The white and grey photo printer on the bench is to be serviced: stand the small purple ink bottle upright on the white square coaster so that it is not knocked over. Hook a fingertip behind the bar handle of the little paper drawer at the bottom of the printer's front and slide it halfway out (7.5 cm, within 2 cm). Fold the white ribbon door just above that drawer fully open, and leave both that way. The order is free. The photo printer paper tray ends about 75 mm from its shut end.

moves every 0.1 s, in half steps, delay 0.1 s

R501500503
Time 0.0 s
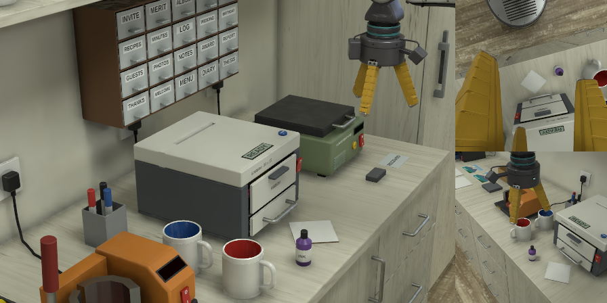C523 R571633611500600500446500416101e628576577

R496508500500502500500
R487520499500508500494
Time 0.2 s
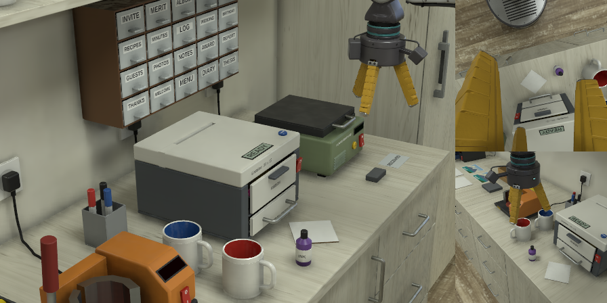C523 R570634611500600500446500416101e627576577

R475538497500514500500
R465556495500522500493
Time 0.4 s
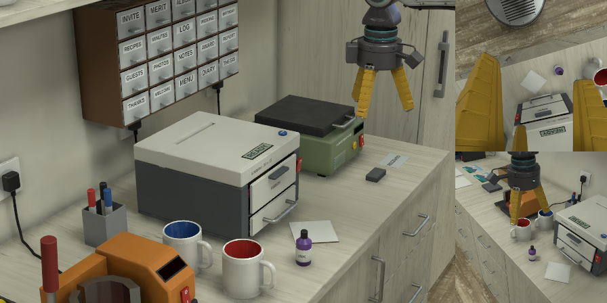C523 R568638610500600500442500419095e626577578

R457572494500528500500
R452582492500532500493
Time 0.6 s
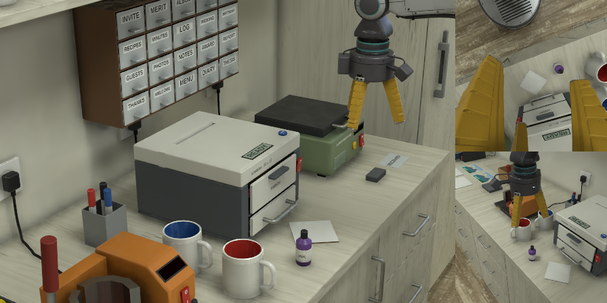C523 R565643609500600500436500423091e624577578

R448586491500532500500
R446588490500532500493
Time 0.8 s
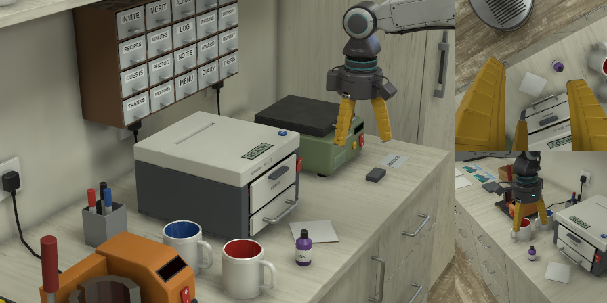C523 R559652608501600500427500432085e619580579

R445588492501534503500
R445586492501534503493
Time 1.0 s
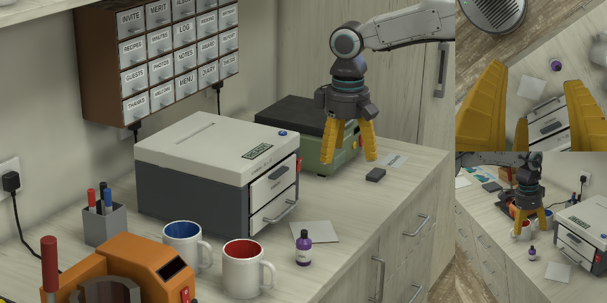C523 R553662607501600500419501441080e613583581

R448586491501534503500
R448586491499534502493
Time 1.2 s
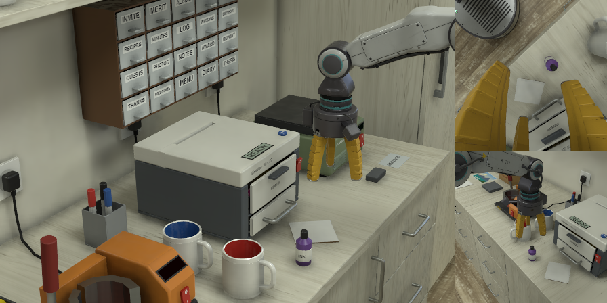C523 R547671606501600500412500452075e607588582

R450582492500532500500
R453574493499528502497
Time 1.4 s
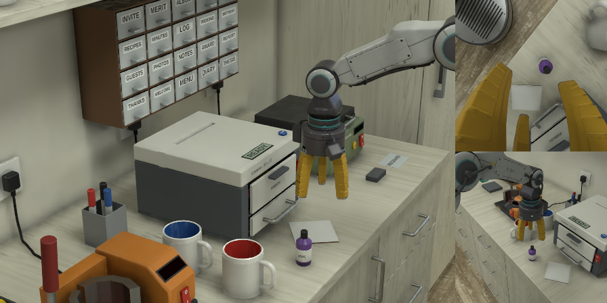C523 R542680605501600500407501463070e600593583

R464558495501522503500
R475540497501516503500
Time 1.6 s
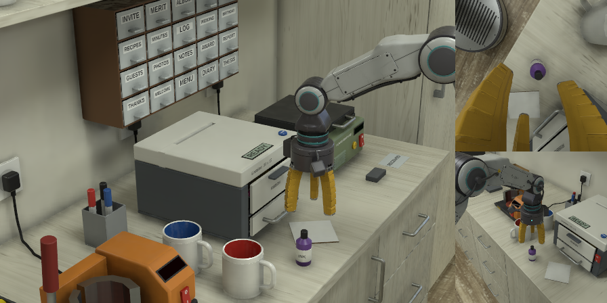C523 R537688604501600500404501473069e595599583

R487524499
R496508500500504500500
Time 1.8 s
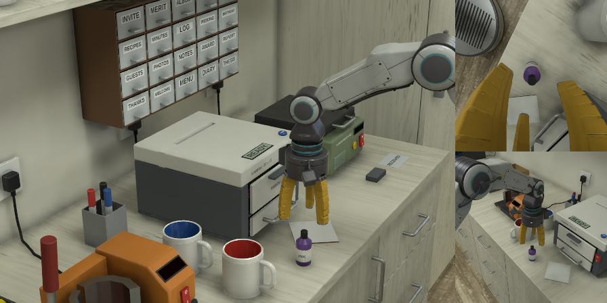C523 R535692604500600500403500477069e592602584

hold
R501498503
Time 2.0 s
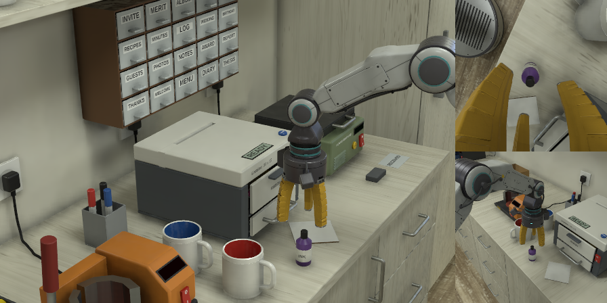C523 R534692604501600500402501479069e591604584

hold
R503506503
R506518502
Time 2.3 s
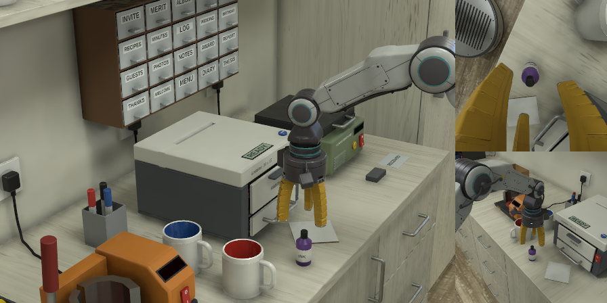C523 R534692604501600500402501479069e591604584

R506536502
R506552502
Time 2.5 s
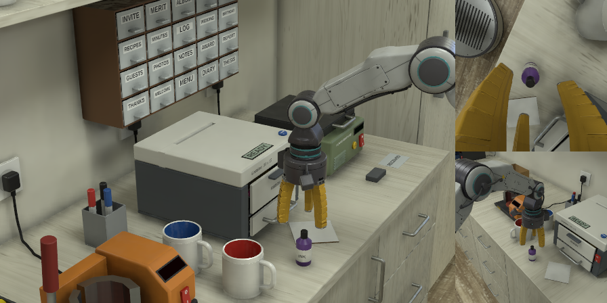C523 R535695604501600500402501478069e590605584

R504560501
R502562501499500502488
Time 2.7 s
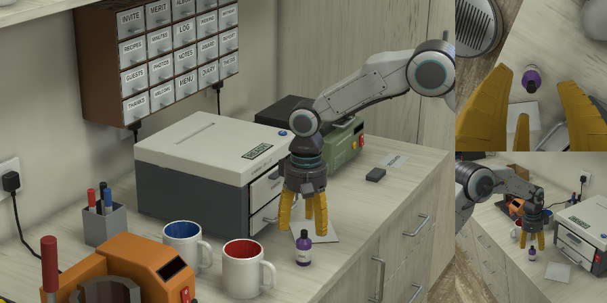C523 R535701604501600500402501478069e588608585

R502552501
R502538501
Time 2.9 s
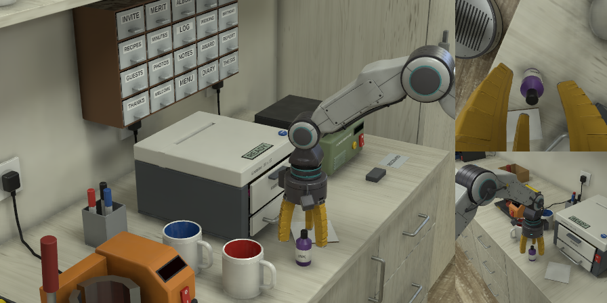C523 R535706604501600500402500478069e587609585

R502522501
hold
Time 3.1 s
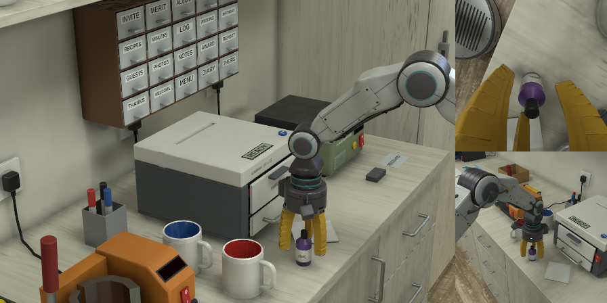C523 R535711604500600500402500478061e586611586

hold
R502498501500500500460
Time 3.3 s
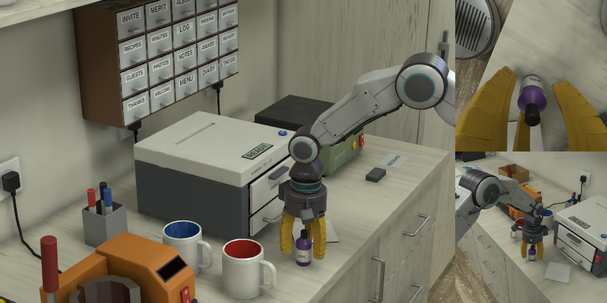C523 R535712604500600500402500478058e586612586

R502498501500500500460
R501500503500500500460
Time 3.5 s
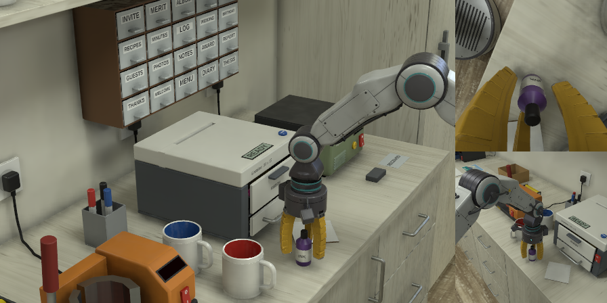C523 R535712604500600500402500478054e586612586

R501500503500500500460
R502500501500500500462
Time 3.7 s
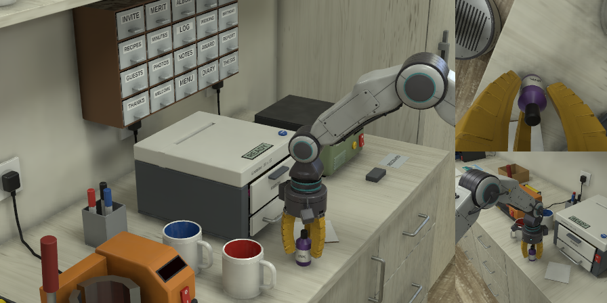C523 R535712604500600500402500478035e586612586

hold
R502500501
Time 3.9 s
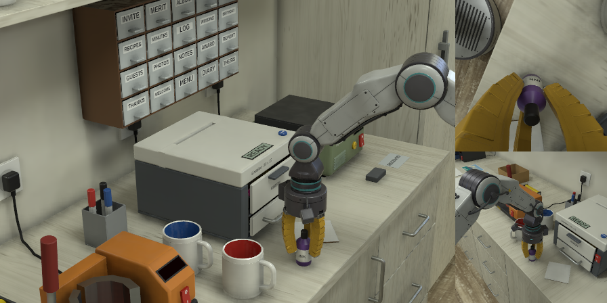C523 R535712604500600500402500478032e586612586

hold
hold
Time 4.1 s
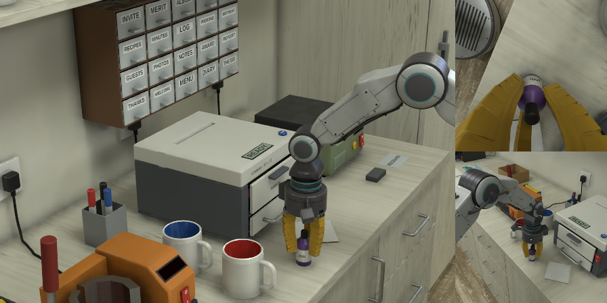C523 R535711604500600500402500479031e586612586

R502500501
R502486501
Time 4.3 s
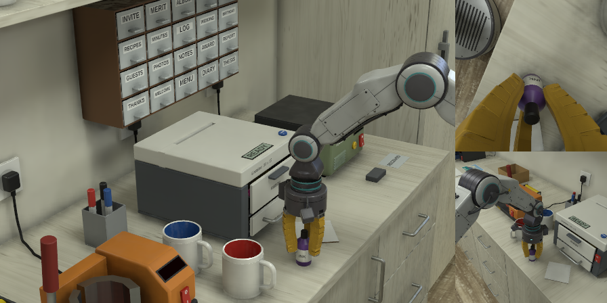C523 R535711604500600500402500478030e586612586

R501468503
R506442513500506500500
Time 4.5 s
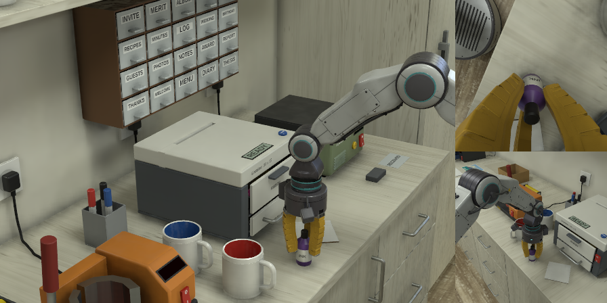C523 R535710604500600500402500478030e587610586

R513430528500512500500
R525448552500524500500
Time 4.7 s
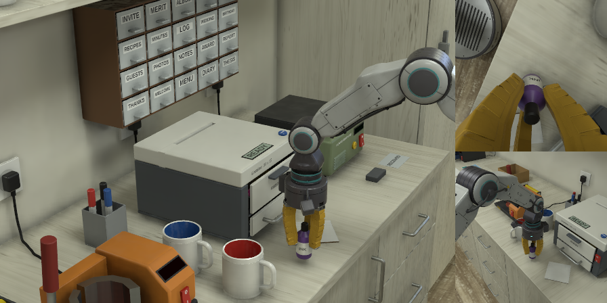C523 R535705605500600500402500480030e588608586

R532478572500534500500
R537496583500540500500
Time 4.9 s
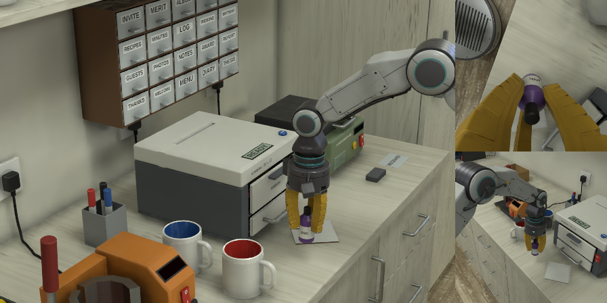C523 R538699612500600500400500491030e592605590

R537498583500540500500
R536500576500536500500
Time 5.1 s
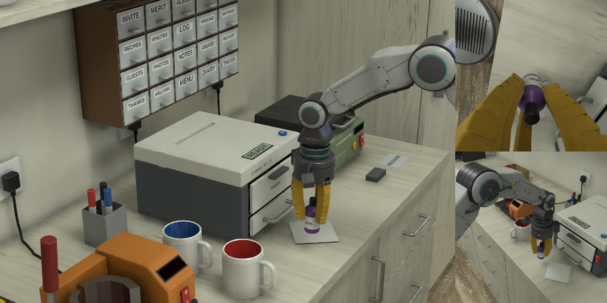C523 R541698618500600500400500502030e593605592

R532500568500532500500
R525500552500526500500
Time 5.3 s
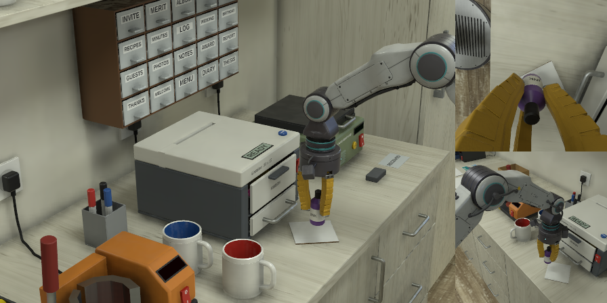C523 R546698628500600500402500519030e596606599

R516498536500518500500
R508500518
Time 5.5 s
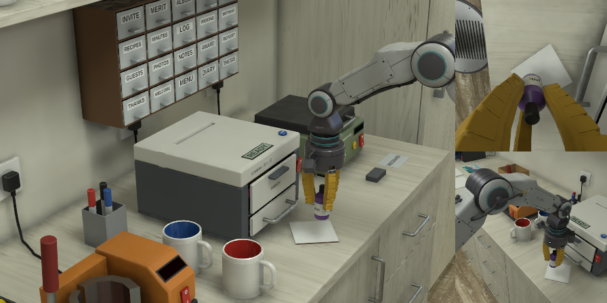C523 R548698633500600500404500528030e597607601

R504500506500502500500
hold
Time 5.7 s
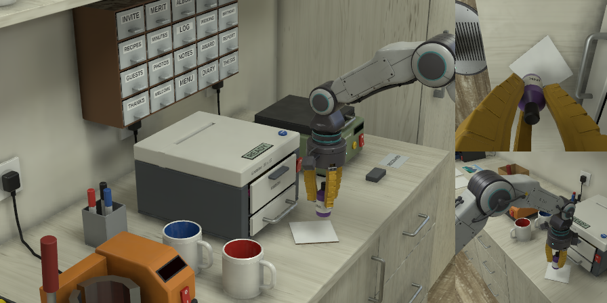C523 R549698635500600500404500530030e597607601

R500498500
hold
R500502500
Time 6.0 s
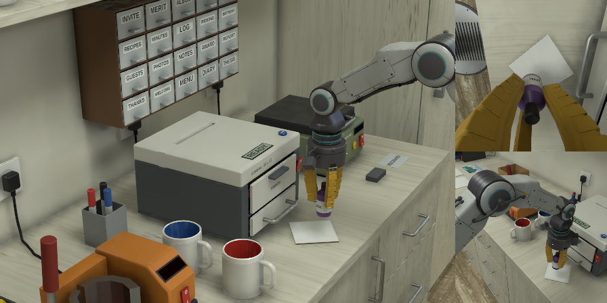C523 R549698635500600500405500530030e597607601

R501512498
R500526496
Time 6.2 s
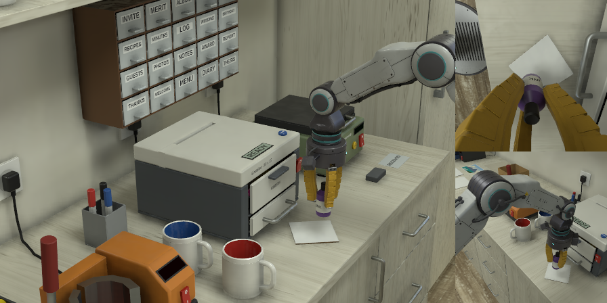C523 R548699635500600500405500530030e597607601

R499542497
R501550498
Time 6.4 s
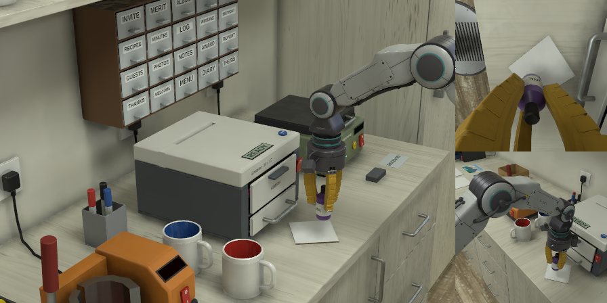C523 R548702634500600500404500530030e595609602

R501544498
R500530500
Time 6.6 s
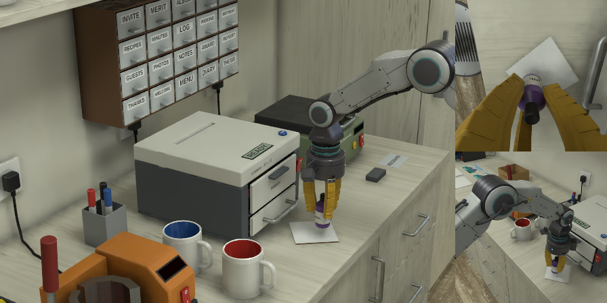C523 R548707634501600500404501530030e595611602

R502514501
R502504501502500501526
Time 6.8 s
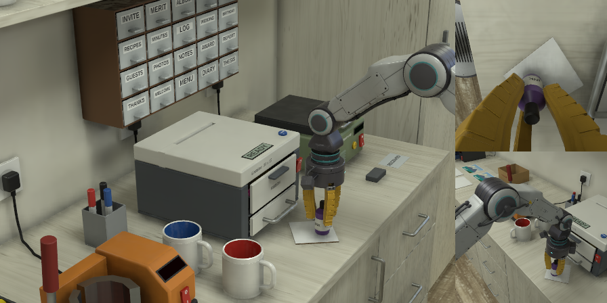C523 R548710634501600500404501530030e594613603

hold
R502500501500500500500
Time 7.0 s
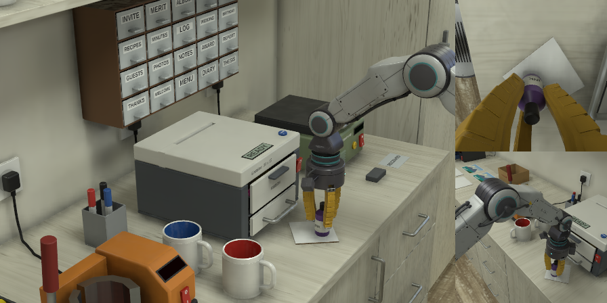C523 R548710634500600500404500530030e594613603

hold
hold
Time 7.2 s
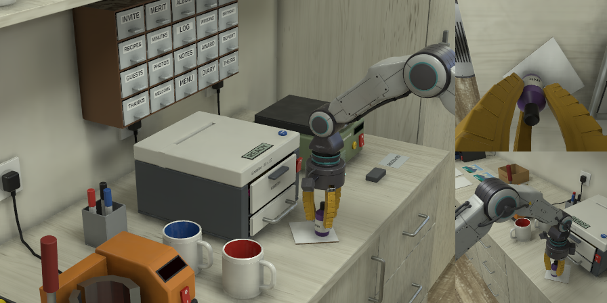C523 R548711634500600500404500530035e594613603

hold
hold
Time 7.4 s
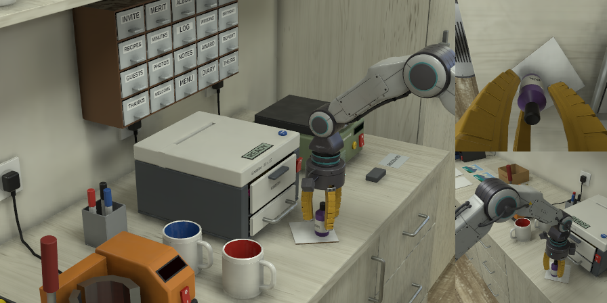C523 R548711634500600500404500530051e594613603

hold
hold
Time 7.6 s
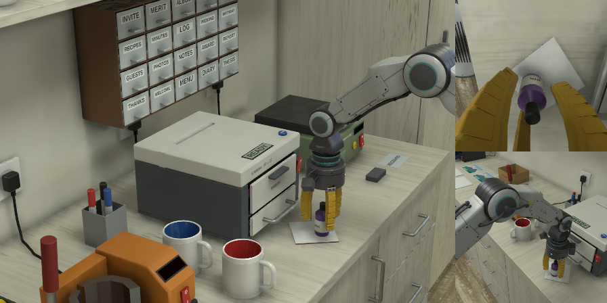C523 R548711634500600500404500530054e594613603

hold
R500484500
R500466500
R501440503
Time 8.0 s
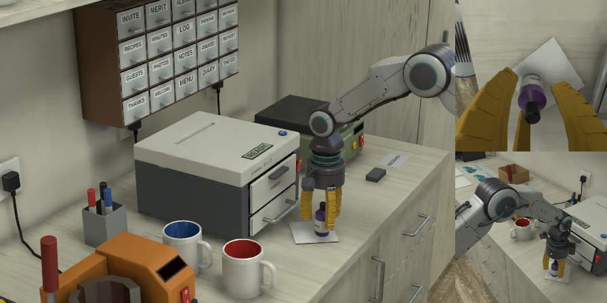C523 R548708634500600500404500530054e595611602

R502422501
R502404501
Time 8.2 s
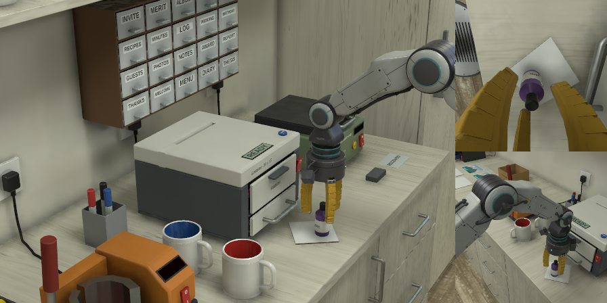C523 R548704634500600500404500530054e596609602

R500400500500502500518
R494414500500512500500
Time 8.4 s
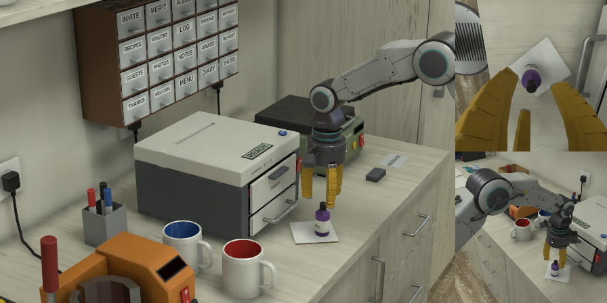C523 R548694634500600500404500530054e598605600

R490438498498522499538
R485468499498528499500
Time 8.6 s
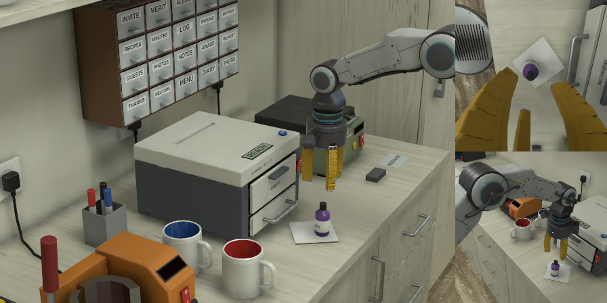C523 R548684634499600501406499533054e600601598

R485490499500528500540
R487500499500524500500
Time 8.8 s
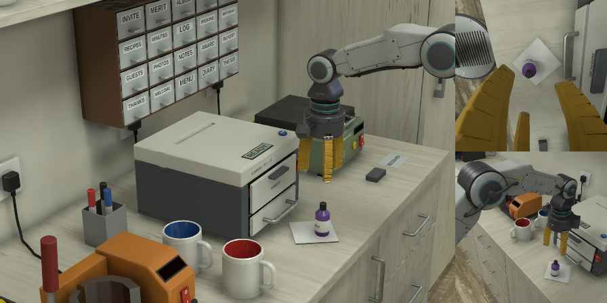C523 R546680634500600500411500545073e599602598

R492500499500516500500
R497500501500508500500
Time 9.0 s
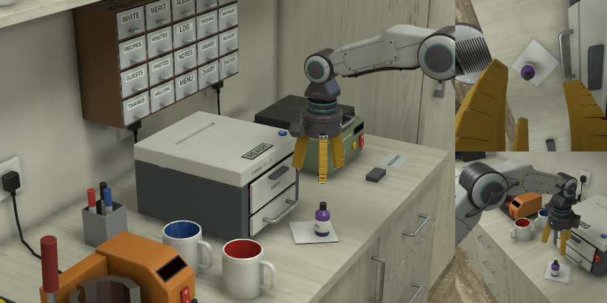C523 R545680633500600500414500551085e599603598

hold
R502500501
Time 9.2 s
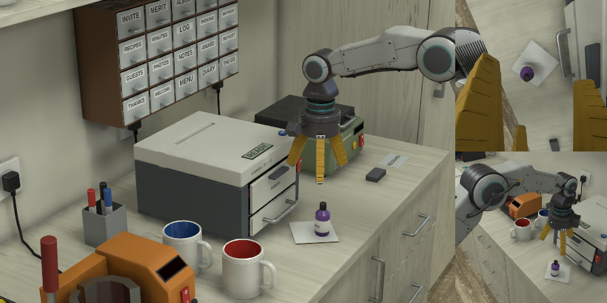C523 R544680633500600500415500553100e598603598

hold
R502502501
R502514501
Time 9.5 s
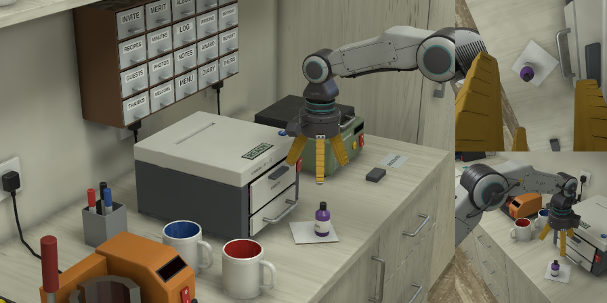C523 R544680633500600500416500554101e598603598

R499532502
R497556503
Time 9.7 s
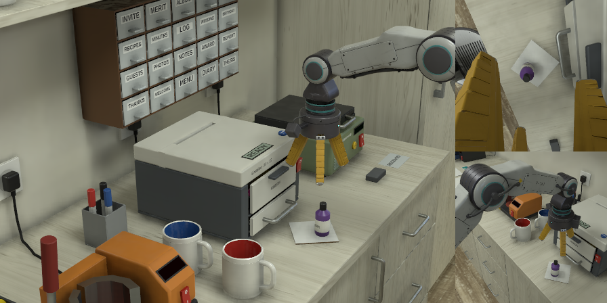C523 R544682633500600500416500554100e598604598

R491574507
R486582510
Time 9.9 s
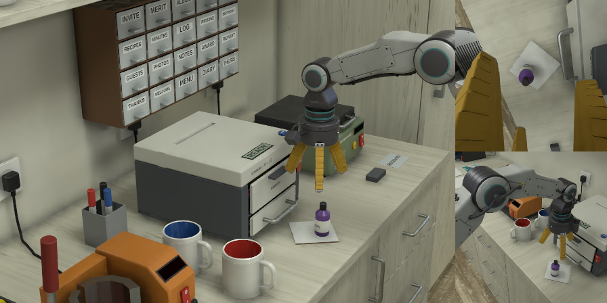C523 R544686634500600500416500554100e597605599

R482580513500500500500
R484572513
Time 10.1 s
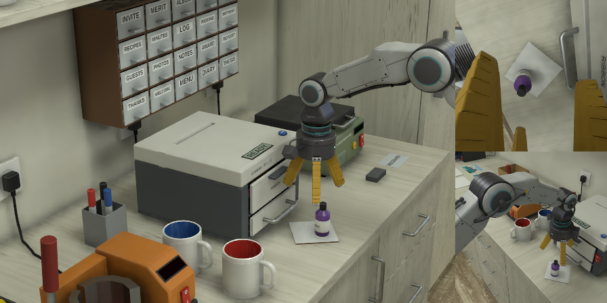C523 R542698635500600500416500554101e592613602

R490562509
R494548504
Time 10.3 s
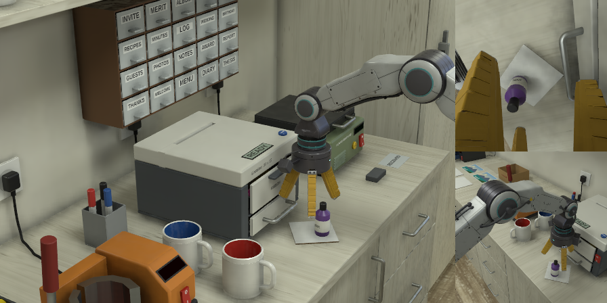C523 R540703636501600500416501554101e591616603

R499536502
R508518497
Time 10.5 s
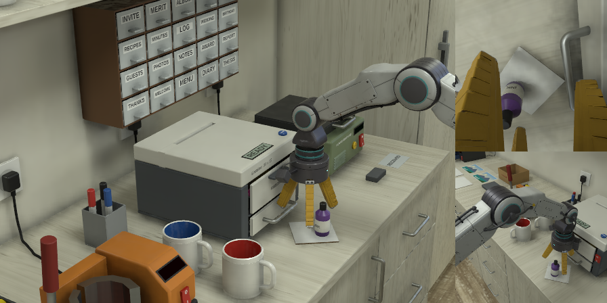C523 R539709636500600500416501554101e590620604

R519506490
R530500483
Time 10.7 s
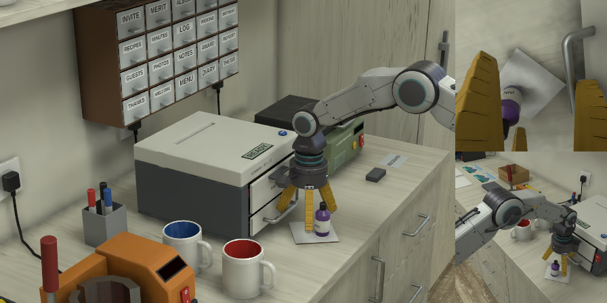C523 R539711636500600500416499553101e590620604

R538500478
R542500475
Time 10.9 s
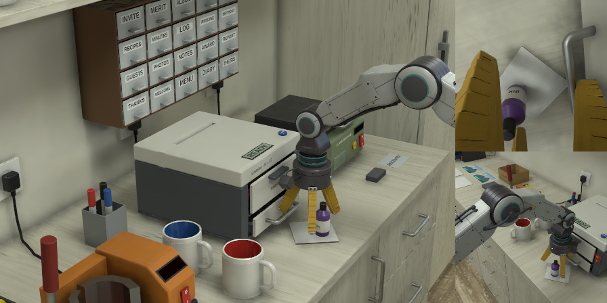C523 R543711634499600500415499553101e592615602

R542500475
R536500479
